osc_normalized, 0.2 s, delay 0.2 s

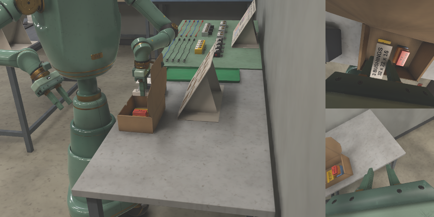R 407 -290 225, 61 28 -74, 39 -92 -2, 36. L 318 127 115, 0 -1 -100, 64 -77 1, 35. Base. Camera 1603 -739 805, -71 54 -45, 62 78 -4

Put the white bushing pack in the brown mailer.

[0.000, 0.000, 0.000, 0.000, 0.000, 0.000, 0.34, 0.001, -0.004, -0.145, 0.000, 0.000, 0.000, 0.63, 0.000, 0.000, 0.000]
